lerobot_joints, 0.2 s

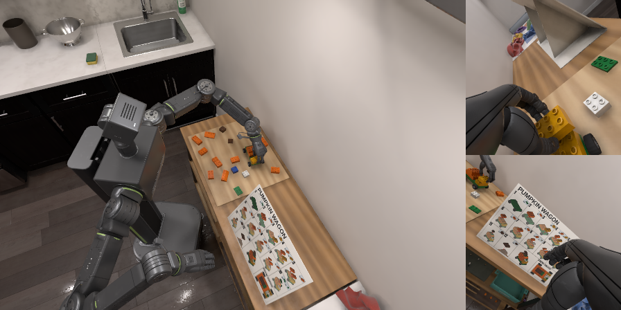R joints 122 100 -91 131 -79 80 -170, 360 -339 1152, 0 0 -100, 91 42 0, 81, tips 13 -10 103, 18 89 104, 3 90 105, -11 90 102, -24 88 86. L joints 89 57 -109 86 119 -39 -45, 562 254 917, 1 -2 -100, -55 83 -2, 26, tips 12 -20 104, 20 -58 105, 5 -59 105, -9 -36 47, -18 -35 43. Torso joints 743. Base. Camera 480 -497 2068, -4 55 -83, 99 10 2
{"right_j1.pos": 122.2, "right_j2.pos": 99.8, "right_j3.pos": -90.6, "right_j4.pos": 131.1, "right_j5.pos": -78.6, "right_j6.pos": 80.1, "right_j7.pos": -170.4, "right_grip.pos": 100, "right_thumb_x.pos": 12.6, "right_thumb_y.pos": -10.4, "right_thumb_z.pos": 103.3, "right_index_x.pos": 17.7, "right_index_y.pos": 89.0, "right_index_z.pos": 104.3, "right_middle_x.pos": 3.3, "right_middle_y.pos": 89.6, "right_middle_z.pos": 105.3, "right_ring_x.pos": -10.5, "right_ring_y.pos": 89.9, "right_ring_z.pos": 102.2, "right_little_x.pos": -23.7, "right_little_y.pos": 87.8, "right_little_z.pos": 85.8, "left_j1.pos": 88.9, "left_j2.pos": 56.9, "left_j3.pos": -108.8, "left_j4.pos": 85.7, "left_j5.pos": 118.7, "left_j6.pos": -38.6, "left_j7.pos": -44.8, "left_grip.pos": 33, "left_thumb_x.pos": 12.1, "left_thumb_y.pos": -19.8, "left_thumb_z.pos": 104.3, "left_index_x.pos": 20.4, "left_index_y.pos": -58.5, "left_index_z.pos": 105.2, "left_middle_x.pos": 5.0, "left_middle_y.pos": -58.9, "left_middle_z.pos": 104.7, "left_ring_x.pos": -8.7, "left_ring_y.pos": -35.9, "left_ring_z.pos": 46.8, "left_little_x.pos": -18.4, "left_little_y.pos": -35.1, "left_little_z.pos": 42.7, "t1.pos": 742.9, "forward.pos": 0.0, "left.pos": 0.0, "turn_left.pos": 0.0}

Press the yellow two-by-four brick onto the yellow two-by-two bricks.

{"right_j1.pos": 122.2, "right_j2.pos": 99.8, "right_j3.pos": -90.6, "right_j4.pos": 131.1, "right_j5.pos": -78.6, "right_j6.pos": 80.1, "right_j7.pos": -170.4, "right_grip.pos": 100, "right_thumb_x.pos": 12.5, "right_thumb_y.pos": -10.3, "right_thumb_z.pos": 103.3, "right_index_x.pos": 17.8, "right_index_y.pos": 89.0, "right_index_z.pos": 104.3, "right_middle_x.pos": 3.3, "right_middle_y.pos": 89.6, "right_middle_z.pos": 105.3, "right_ring_x.pos": -10.6, "right_ring_y.pos": 89.9, "right_ring_z.pos": 102.2, "right_little_x.pos": -23.7, "right_little_y.pos": 87.8, "right_little_z.pos": 85.8, "left_j1.pos": 84.4, "left_j2.pos": 55.9, "left_j3.pos": -102.7, "left_j4.pos": 77.5, "left_j5.pos": 126.6, "left_j6.pos": -48.1, "left_j7.pos": -62.9, "left_grip.pos": 15, "left_thumb_x.pos": 14.6, "left_thumb_y.pos": -39.7, "left_thumb_z.pos": 98.3, "left_index_x.pos": 19.0, "left_index_y.pos": -48.1, "left_index_z.pos": 102.4, "left_middle_x.pos": 4.6, "left_middle_y.pos": -50.5, "left_middle_z.pos": 102.0, "left_ring_x.pos": -9.0, "left_ring_y.pos": -35.4, "left_ring_z.pos": 46.6, "left_little_x.pos": -18.1, "left_little_y.pos": -35.1, "left_little_z.pos": 42.6, "t1.pos": 742.9, "forward.pos": -0.1, "left.pos": -0.1, "turn_left.pos": 0.0}
